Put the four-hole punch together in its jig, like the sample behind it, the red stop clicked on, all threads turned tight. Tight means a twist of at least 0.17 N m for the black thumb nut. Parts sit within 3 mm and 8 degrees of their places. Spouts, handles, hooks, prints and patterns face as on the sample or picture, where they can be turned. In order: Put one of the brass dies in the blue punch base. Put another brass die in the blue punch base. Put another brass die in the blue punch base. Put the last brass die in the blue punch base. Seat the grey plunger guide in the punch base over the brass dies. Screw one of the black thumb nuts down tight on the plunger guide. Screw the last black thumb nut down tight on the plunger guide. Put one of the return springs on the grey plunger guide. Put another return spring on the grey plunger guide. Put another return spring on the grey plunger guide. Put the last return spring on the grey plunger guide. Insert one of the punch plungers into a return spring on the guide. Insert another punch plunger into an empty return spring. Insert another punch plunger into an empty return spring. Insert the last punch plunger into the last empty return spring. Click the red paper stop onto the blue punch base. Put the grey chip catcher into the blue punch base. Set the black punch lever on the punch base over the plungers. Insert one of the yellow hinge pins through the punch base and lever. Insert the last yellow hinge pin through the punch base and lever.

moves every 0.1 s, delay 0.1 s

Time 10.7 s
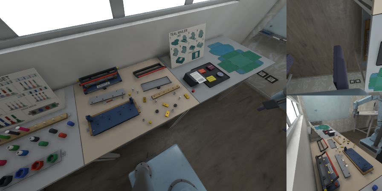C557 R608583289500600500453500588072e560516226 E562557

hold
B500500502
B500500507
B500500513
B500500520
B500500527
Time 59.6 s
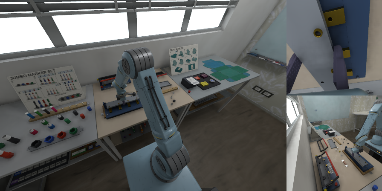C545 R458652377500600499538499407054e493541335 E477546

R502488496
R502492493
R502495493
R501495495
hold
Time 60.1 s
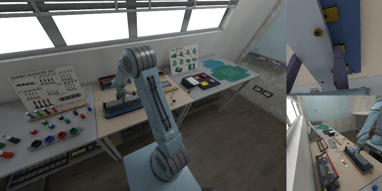C545 R459648374500600499538499407054e495538332 E477546

hold
hold
R501499500502500500500
R501501500
R500502499
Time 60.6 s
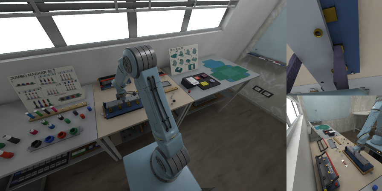C545 R459648374500600500538500407054e495538331 E477546

R500502500
R500502500
R501501500
R500501500
R500500500
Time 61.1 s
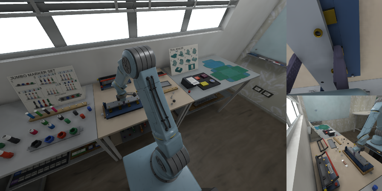C545 R459651374500600500538500407054e494539332 E477546

R500499500
hold
hold
R500502500
R500506500
R500508500
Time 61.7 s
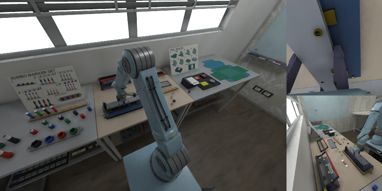C545 R459652374500600500538500407054e493540333 E477546

R500508500
R500507500
R500504500
hold
hold
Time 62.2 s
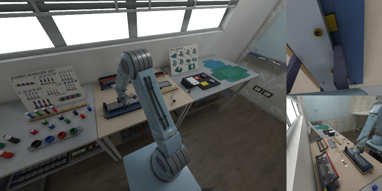C545 R459657374500600500538500407054e492542335 E477546

hold
R499498502501499500500
R498498504
R498498505
R498498506501499500500
R498498505
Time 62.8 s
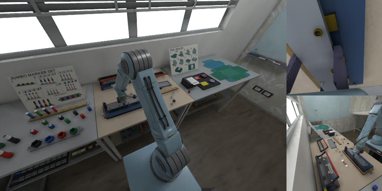C545 R458657375500600500539500408054e492543336 E477546

R498498504
R499498503
hold
hold
hold
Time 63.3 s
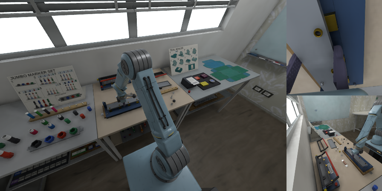C545 R458657376501600499539499408054e491544337 E477546

R500500501500500500510
R500500501500500500508
hold
hold
hold
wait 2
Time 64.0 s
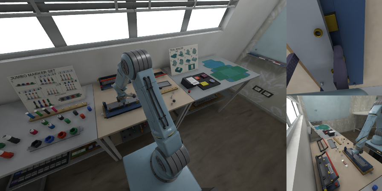C545 R458657376501600499539499408062e491544337 E477546

hold
R500495501
R500486500e501492491
R509480501501500500476
R526481501
R543487502
R554494503
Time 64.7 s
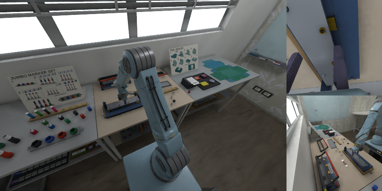C545 R463650377501600500539500408050e496539333 E477546

R559499504
R561501504
R560500504
R561500504
R560500504
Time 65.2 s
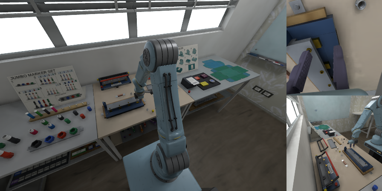C545 R495649379500600500539500408038e514533333 E477546

R559500503500500500500
R556501503
R551504503
R538511503
R524520502
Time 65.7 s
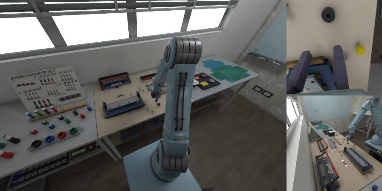C545 R526650381500600500539500408038e531533333 E477546

R512522501
R504518500
R500511500
hold
hold
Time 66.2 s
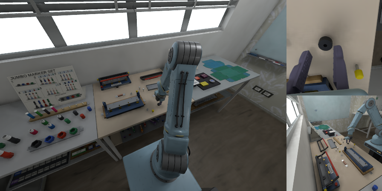C545 R533659382500600500539500408038e535538340 E477546

hold
R500506501
R500512502500499501500
R500513501
R500510500500500500476
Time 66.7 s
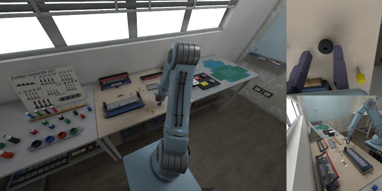C545 R533662382500600500540500408038e536539342 E477546

R499506500
hold
hold
hold
hold
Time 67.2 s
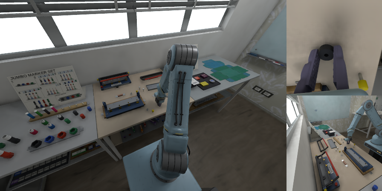C545 R533665382500600500540500408024e536541345 E477546

R501498500
R500488500e496492492
R498477500500499500500
R491469502500494500500
R482467505500487500500
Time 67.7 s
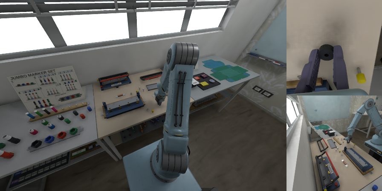C545 R532660382500600500540500409023e535538341 E477546

R467475508500476500500
R454484510500467500500
R447491512500463500500
R446494512500462500500
R446496512500462500500
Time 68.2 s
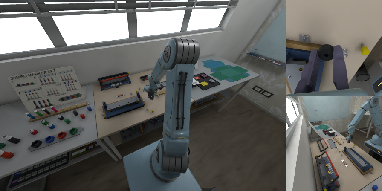C545 R513648387500600501579501439023e529534336 E477546

R446496512500461500500
R446496512499461500500
R448497512499463501500
R456503510500469501500
R467509507500476500500
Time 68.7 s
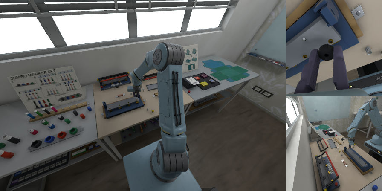C545 R483645393500600499600500508023e521541344 E477546

R481512504500486500500
R494513501e501510510
R500508500
hold
hold
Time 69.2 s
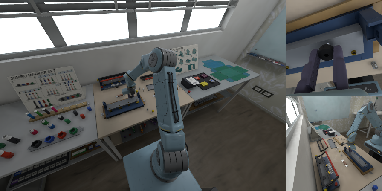C545 R474651395500600499595501530023e518547351 E477546

hold
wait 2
R501501500
R501503500
R501504500
R501504500
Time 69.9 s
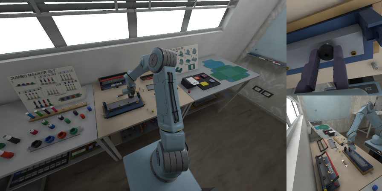C545 R474651395500600500595501530023e518548351 E477546

R500503500
R500503500500502500500
R500502499500513500500
R501500498500526500500
R500500496500539500500
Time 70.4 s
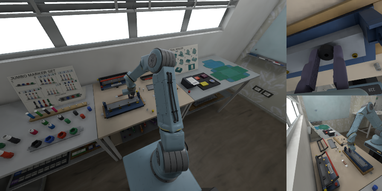C545 R474653395500600500598501522023e517548351 E477546

R500500496500549500500
R499500495500554500500
R498500496500555500500
R497500497500555500500
R496500498500555500500
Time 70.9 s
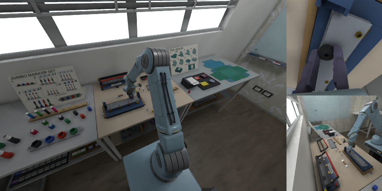C545 R473653392499600500578500437023e509545346 E477546

R496500499500554500500
R495500500500555500500
R495500501500554500500
R495500502500554500500
R496499503500555500500e476503490
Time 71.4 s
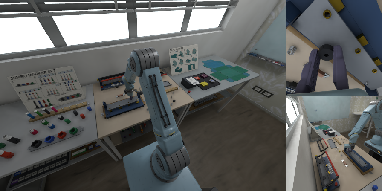C545 R470653391500600500475500403023e496544340 E477546

R496499504500555500500
R497499505500554500500
R498499505500554500500
R499499506500554500500
R500499506500554500500
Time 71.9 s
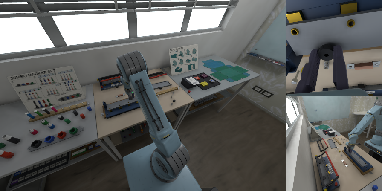C545 R469653393500600500407500464023e486546336 E477546

R501499506500554500500
R502499506500554500500
R503499505500554500500
R504499504500554500500
R505499503500553500500e478512493
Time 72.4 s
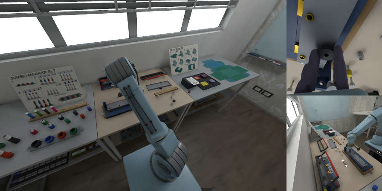C545 R469653396500600500422500563023e475551333 E477546

R505499502500554500500
R506499501500555500500
R506499500500555500500
R505498499500554500500
R505498498500554500500
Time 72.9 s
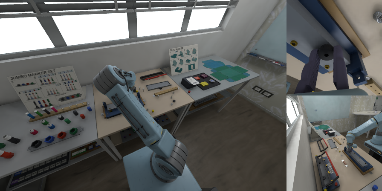C545 R472653397500600499515501599023e464558329 E477546

R504498497500554500500
R503498496500553500500
R502498496500544500500
R501498497500532500500
R501498498500517500500
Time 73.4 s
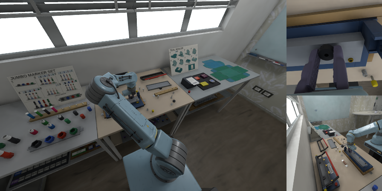C545 R474654395500600499590501543023e454568325 E477546

hold
R500498500500501500500
hold
hold
R500499501500500500510
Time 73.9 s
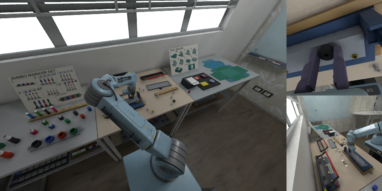C545 R474654395500600499596501528023e452569325 E477546

R500500501500498500509
R501500503500487500500
R501500504500474500500
R500500504500462500500e513488506
R497500504500452500500e516486507
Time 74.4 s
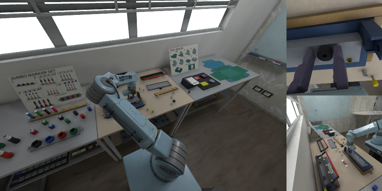C545 R474653396500600499584501554032e454567326 E477546

R495501504500448500500e518484508
R495500503500448500500e519484508
R494499502500448500500e519485507
R493500501500448500500
R494500499500448500500
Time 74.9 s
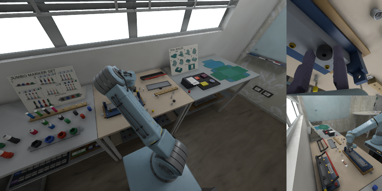C545 R472653398500600500501500600032e464558330 E477546

R494500498499447500500
R494499497500447500500
R495500496500448500500
R496500494500448499500
R497500494500448500500
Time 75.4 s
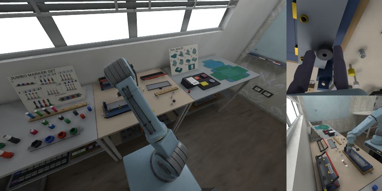C545 R468653396500600500416500554032e475551334 E477546

R499500493500447500500
R501500494500448500500
R501500494500448500500
R502500493500448500500
R503500494500448500500e517494504
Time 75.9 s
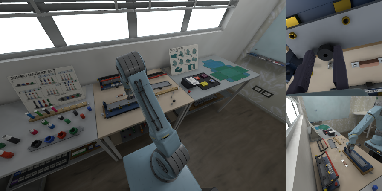C545 R468653393500600500410500457032e486546337 E477546

R504499495500447500500
R505500496500447500500
R507500498500448500500
R507500499500448500500
R507500500500447500500
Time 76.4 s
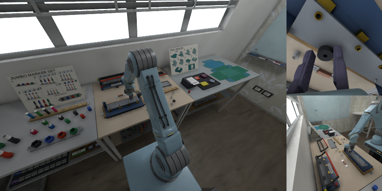C545 R471653391500600500488500401032e497544340 E477546

R506500501500447500500
R506500502500448500500
R505500504500448501500
R504500505500449501500
R502500504500458500500
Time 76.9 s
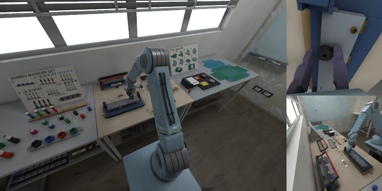C545 R474653392499600500578501437032e509544346 E477546

R500500503500469500482
R500500503500483500500
hold
hold
hold
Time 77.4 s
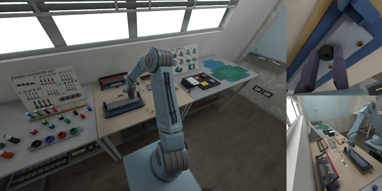C545 R474653394499600500596501472023e514546349 E477546

hold
R500500499500503500500
R500500498500513500500
R499500497500525500500
R498500497500538500500e483495492
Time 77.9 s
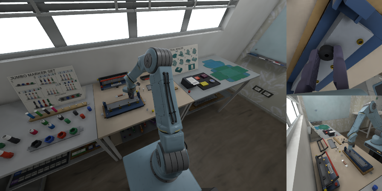C545 R474653393499600500592501460023e513546348 E477546

R497500496500549500500
R496501497500553500500
R495501498500553500500
R495501499500552500500
R494501500500553500500
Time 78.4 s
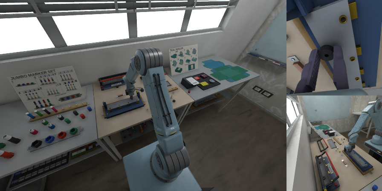C545 R472653392499600500522500402023e503544343 E477546

R494501502500552500500
R495500503500552500500
R495500504500552500500
R496500505500553500500
R497500506500553500500e477507492
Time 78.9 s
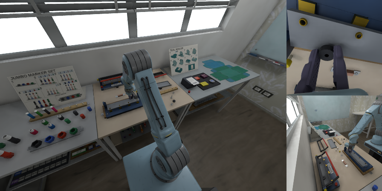C545 R469653392500600500422500437023e490545338 E477546

R498500506500553500500
R499500507500552500500
R500500507500552500500
R501500507500553500500
R502500506500552500500
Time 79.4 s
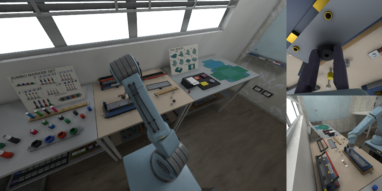C545 R469653395500600499406501533023e478549334 E477546

R504500506500552500500
R504500505500552500500
R505500504500553500500
R506500503501553500500e479513493
R506500502501553500500e478515493
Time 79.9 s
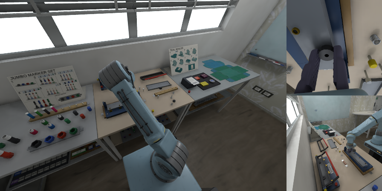C545 R470653397500600499468501595023e470554332 E477546

R506500501500552500500
R506500500500553500500
R506500498500553500500
R505500497500553500500
R504500497500550500500
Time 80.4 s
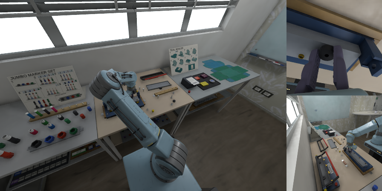C545 R473653396499600499564501577023e460562328 E477546

R503500497500542500500
R501500497500532500500
R501500498500518500500
hold
R500500500
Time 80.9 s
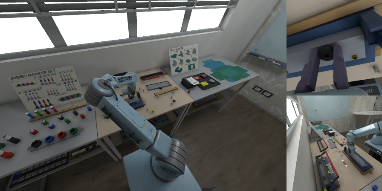C545 R474654395499600499596501528023e452569325 E477546

hold
R500500500500500500510
R500500500500500500509
hold
hold
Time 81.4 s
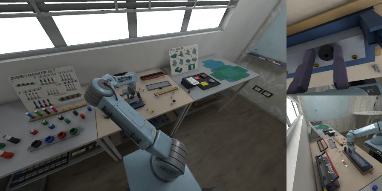C545 R474654395499600499596501528032e452569325 E477546

R500500500500497500500
R500500502500487500500
R501500504500474500500
R499500505500461500500
R497499505500450500500
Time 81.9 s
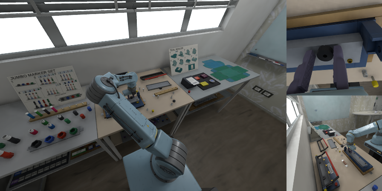C545 R474654396499600499584501554032e455567326 E477546

R495500504500446500500e517485507
R494500503500446500500
R493500501500446500500
R494499500500446500500
R494500499500446499500
